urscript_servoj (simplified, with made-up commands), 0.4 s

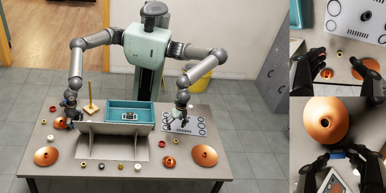R joints 103 22 -125 61 -68 25 -44, 667 -252 33, 0 1 -100, -99 11 0, 37, tips 0 -28 145, 23 40 147, 0 27 147, -23 39 147. L joints 131 49 -137 102 -71 22 68, 522 356 123, 0 0 -100, -37 93 0, 63, tips 0 41 145, 23 -40 147, 0 -39 147, -23 -40 147. Torso joints 595. Base. Camera 1630 401 1245, -74 -17 -65, -30 95 9
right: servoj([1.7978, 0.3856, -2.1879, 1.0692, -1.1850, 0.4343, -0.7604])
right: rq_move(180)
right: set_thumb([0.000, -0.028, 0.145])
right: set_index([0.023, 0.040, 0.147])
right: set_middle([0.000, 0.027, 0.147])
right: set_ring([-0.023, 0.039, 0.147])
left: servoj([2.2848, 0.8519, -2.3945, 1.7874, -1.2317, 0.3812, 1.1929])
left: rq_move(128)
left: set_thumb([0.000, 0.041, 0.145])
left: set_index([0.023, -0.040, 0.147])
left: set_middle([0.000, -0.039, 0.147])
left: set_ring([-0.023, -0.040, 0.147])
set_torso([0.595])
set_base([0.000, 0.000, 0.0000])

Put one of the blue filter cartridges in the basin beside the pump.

right: servoj([1.8324, 0.3893, -2.1850, 1.0863, -1.2105, 0.4399, -0.7685])
right: rq_move(210)
right: set_thumb([0.000, -0.026, 0.145])
right: set_index([0.023, 0.041, 0.146])
right: set_middle([0.000, 0.023, 0.146])
right: set_ring([-0.023, 0.041, 0.146])
left: servoj([2.2856, 0.8528, -2.3945, 1.7885, -1.2320, 0.3808, 1.1931])
left: rq_move(127)
left: set_thumb([0.000, 0.042, 0.145])
left: set_middle([0.000, -0.040, 0.147])
